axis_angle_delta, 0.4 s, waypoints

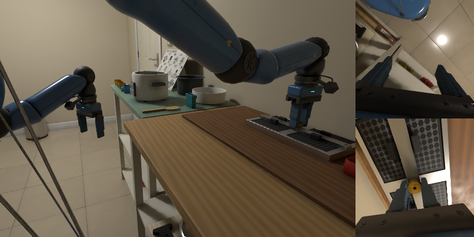R 664 -446 917, 0 0 -100, -85 53 0, 29. L 345 240 819, 0 0 -100, -9 100 0, 94. Base. Camera -90 -515 1150, 76 56 -32, 60 -80 1

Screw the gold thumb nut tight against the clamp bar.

right position: 0.0 0.0 0.0; rotation: 0.01 0.00 -1.00 50.8; gripper: 1.8
left position: 0.0 0.0 0.0
base: 0.0 0.0 0.0
